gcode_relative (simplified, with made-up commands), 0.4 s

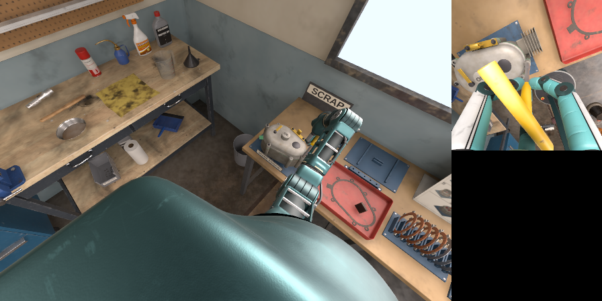R 645 101 238, 5 0 -100, -80 -60 -4, 7, tips 0 -13 152, 11 6 151, -9 5 151. Base. Camera 78 49 889, 36 37 -86, 72 -69 0

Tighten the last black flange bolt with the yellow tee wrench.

G91 G1 X-0.2 Y0.5 Z-3.4 A0.0 B0.1 C-3.6 S23.3
M100 (thumb) 0.0 -0.1 -1.0
M100 (index) -1.0 0.0 0.0
M100 (middle) 1.0 0.0 0.0
